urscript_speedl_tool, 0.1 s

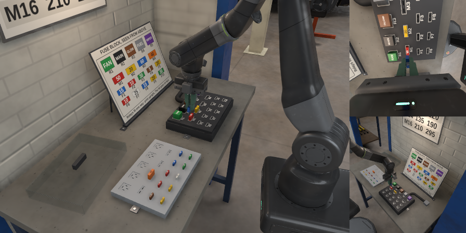R 54 561 863, -1 100 0, 90 0 -44, 8. Base. Camera 653, 0 58 82, 100 1 0

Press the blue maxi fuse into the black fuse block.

speedl(in_tool([0.235, 0.012, 0.003, 0.00, 0.00, 0.00]), a=5)
rq_move(255)
set_base([0.000, 0.000, 0.00])
